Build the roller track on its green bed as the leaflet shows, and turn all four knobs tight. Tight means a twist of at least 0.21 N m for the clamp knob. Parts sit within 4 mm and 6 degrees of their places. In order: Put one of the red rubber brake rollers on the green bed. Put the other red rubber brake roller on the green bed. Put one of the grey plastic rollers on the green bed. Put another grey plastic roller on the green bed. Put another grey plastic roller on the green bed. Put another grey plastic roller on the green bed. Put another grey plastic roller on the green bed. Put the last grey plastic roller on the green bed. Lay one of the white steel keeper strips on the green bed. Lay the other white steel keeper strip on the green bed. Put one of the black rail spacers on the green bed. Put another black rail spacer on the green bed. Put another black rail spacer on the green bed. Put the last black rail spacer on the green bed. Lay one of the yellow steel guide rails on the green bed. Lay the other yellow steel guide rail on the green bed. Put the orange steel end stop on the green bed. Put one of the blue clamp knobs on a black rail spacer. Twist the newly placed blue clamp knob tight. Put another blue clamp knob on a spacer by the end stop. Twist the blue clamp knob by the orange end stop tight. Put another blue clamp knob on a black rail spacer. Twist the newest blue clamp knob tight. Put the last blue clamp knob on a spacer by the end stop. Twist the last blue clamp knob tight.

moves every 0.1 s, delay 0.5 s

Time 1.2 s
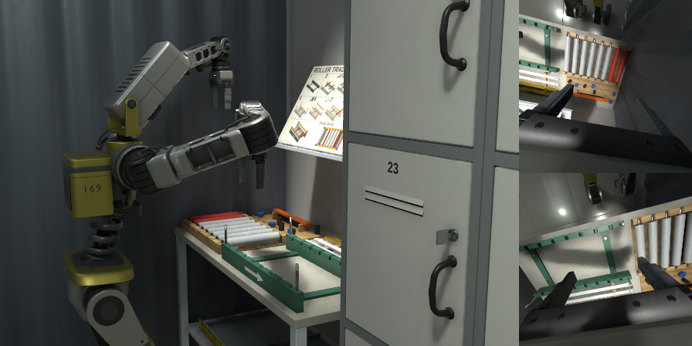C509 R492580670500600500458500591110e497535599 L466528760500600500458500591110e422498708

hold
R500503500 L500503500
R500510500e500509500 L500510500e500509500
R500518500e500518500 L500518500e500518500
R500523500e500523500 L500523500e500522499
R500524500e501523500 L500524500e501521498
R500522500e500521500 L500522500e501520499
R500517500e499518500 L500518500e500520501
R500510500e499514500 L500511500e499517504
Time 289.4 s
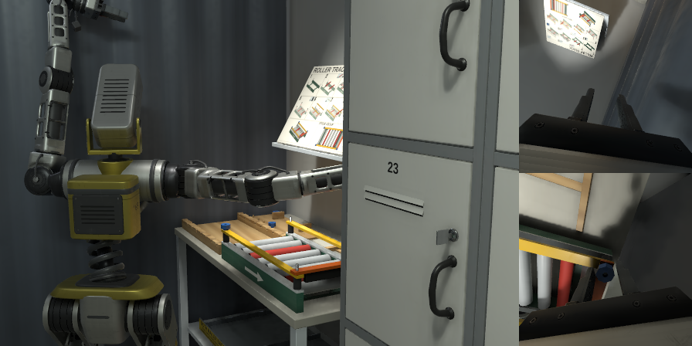C509 R572614601500600500587500450038e501571608 L391451733590528533462513592041e345503688

R500500500500454500500
R500500500500469500500
R500500500500483500500
hold
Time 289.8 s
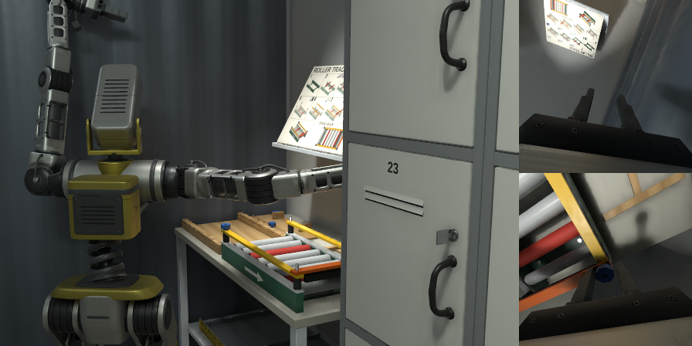C509 R572613601500600500592500540038e501570608 L391451733590528533462513592041e345503689

hold
hold
R500500500500500500481
hold
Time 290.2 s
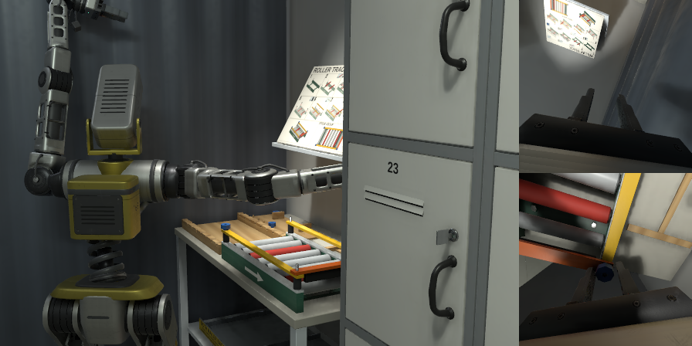C509 R572613601500600500556500583038e501569608 L391451733590528533462513592041e345503689

hold
hold
R500500501500512500500
R500500501500534500490
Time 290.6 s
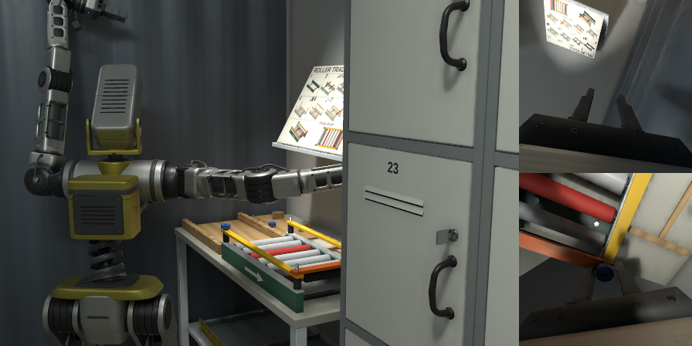C509 R572613601500600500552500586038e501569608 L391451733590528533462513592041e345503689

R500500501500550500500e500503500
R500500501500555500500
R501500501500554500500
R501500501500554500500
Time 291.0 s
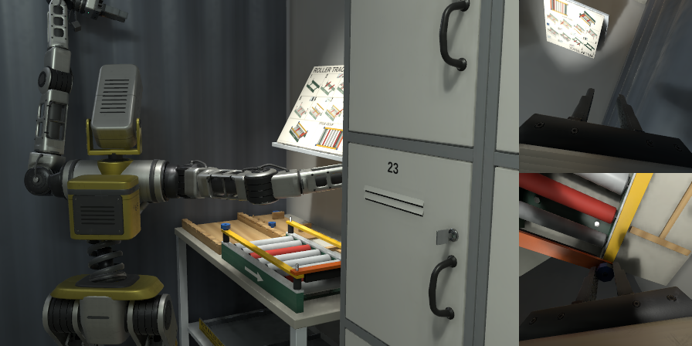C509 R572613601500600500558500582027e501569608 L391451733590528533462513592041e345503689

R501500501500555500500e501503501
R501500501500555500500
R501500501500554500500
R501500501500554500500
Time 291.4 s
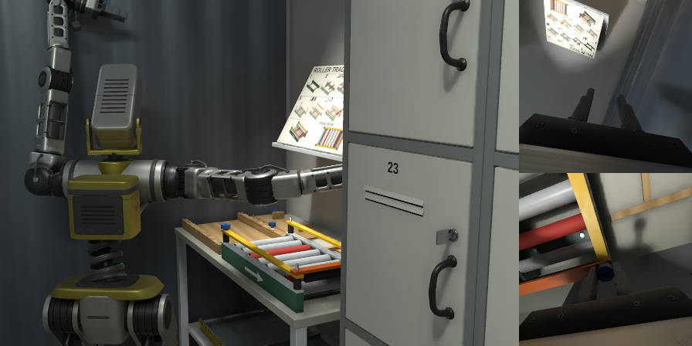C509 R572613601500600500598500518027e501570608 L391451733590528533462513592041e345503689

R501500501500555500500
R501500501500555500500e501504501
R501500501500555500500
R501500501500555500500
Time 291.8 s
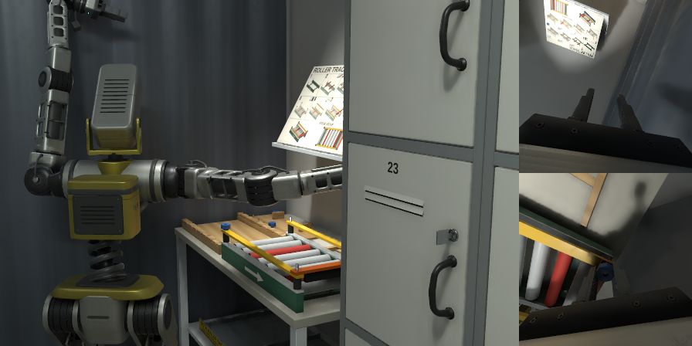C509 R572613601500600500580500440027e501570608 L391451733590528533462513592041e345503688

R501500501500555500500
R501499500500554500500
R501499500500554500500e501503501
R501499500500555500500
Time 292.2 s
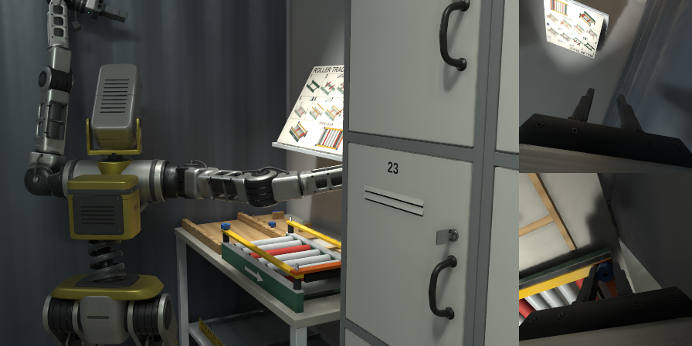C509 R571614601500600500509500400027e501571608 L391451733590528533462513592041e345503688

R501499500500555500500
R501499500500555500500
R501499500500555500500e502503502
R501499500500555500500 Le500500500
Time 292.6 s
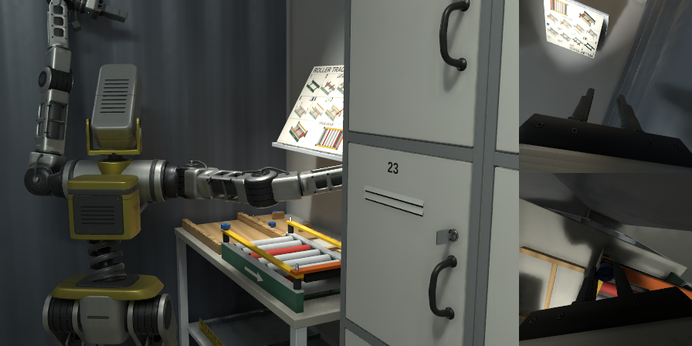C509 R571614601500600500434500425027e501572608 L391451733590528533462513592041e345503689

R501499500500554500500
R501499500500554500500
R501499500500555500500
R501499500500555501500e503503502
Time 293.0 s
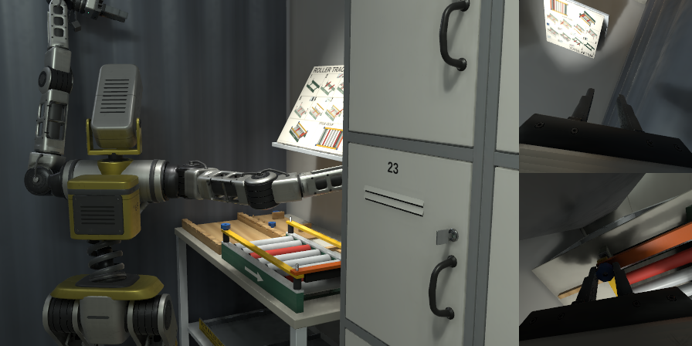C509 R572614601500600500400500499027e501573608 L391451733590528533462513592041e345503689

R500499500500546501500 Le500500500
R500499500500531500500
R500499500500517500500
R500499500500507500500
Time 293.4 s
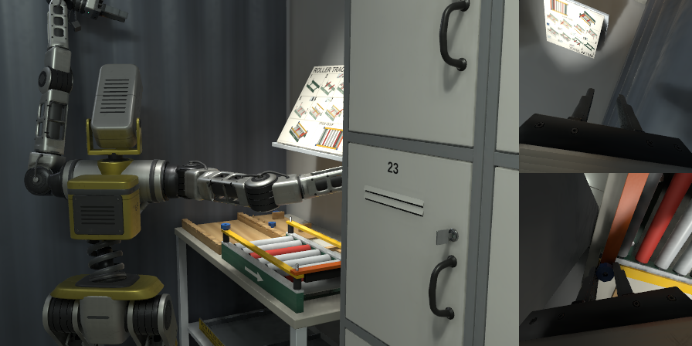C509 R572614601500600500431500573027e501573608 L391451733590528533462513592041e345503689

hold
hold
hold
hold
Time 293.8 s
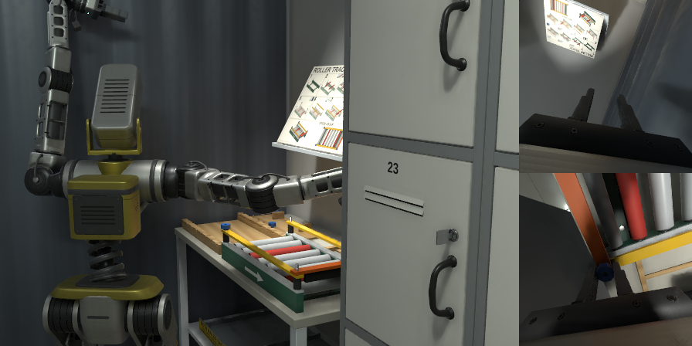C509 R572614601500600500475500597027e502575608 L391451733590528533462513592041e345503689

hold
R500498500
hold
hold
R500498500500500500511
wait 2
R500500500
R500500500500488500500
R500500500500466500500
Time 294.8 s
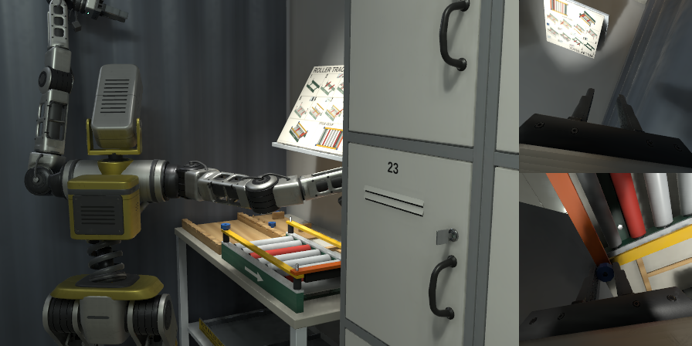C509 R572614601500600500476500597027e502575608 L391451733590528533462513592041e345503689

R500500500500451500500
R500500500500446500500
R500500499500445500500e500500500
R500500500500445500500
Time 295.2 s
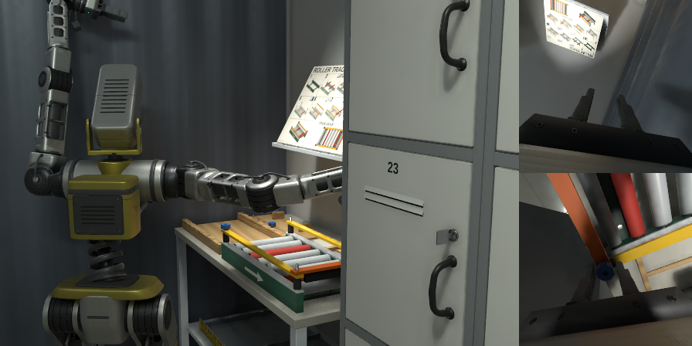C509 R572613601500600500469500595038e502574608 L391451733590528533462513592041e345503689

R500501501500446500500
R500500500500446500500
R500500500500445500500
R500500500500445500500
